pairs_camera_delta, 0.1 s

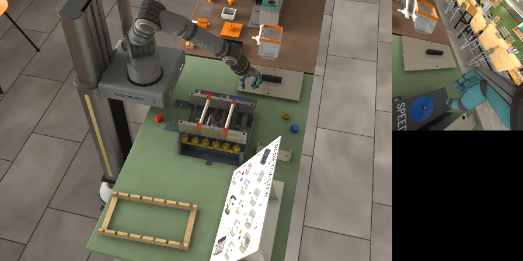R 204 -173 1801, -8 66 75, 95 -18 27, 26, tips 13 20 105, 18 58 105, 3 59 105. Base. Camera 1458, -3 -64 -77

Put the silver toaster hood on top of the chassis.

position x=+48 y=-61 z=+50 rotation rx=+0.8 ry=-12.6 rz=-18.9 grip=-1 thumb thumb_x=+0 thumb_y=+0 thumb_z=+0 index index_x=+0 index_y=+0 index_z=+0 middle middle_x=+0 middle_y=+0 middle_z=+0 | base forward=+0 left=+0 turn_left=+0.0
